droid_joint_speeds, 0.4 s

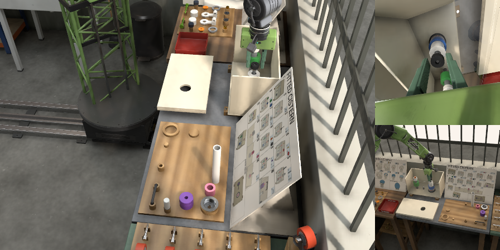R joints -10 51 96 0 33 54, 904 148 960, 0 0 -100, -69 -72 0, 37. Torso joints 783. Base. Camera 1702 -682 1819, -58 39 -71, 58 82 -2

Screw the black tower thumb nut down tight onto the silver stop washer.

[0.00, 0.00, 0.00, 0.00, 0.00, -1.53, 0.64, 0.000, 0.000, 0.000, 0.000]
